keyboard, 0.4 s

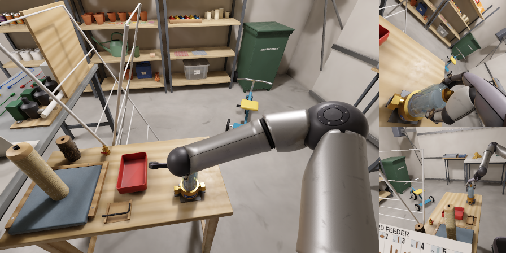R -1 508 350, 0 100 0, 32 1 95, 48, tips 13 9 104, 20 69 105, 5 69 105, -9 36 47. Base. Camera 652, 0 66 75, 100 0 0

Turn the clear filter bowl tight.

> e47 x15 thumb -1 -5 2 index 0 2 0 middle 1 3 0
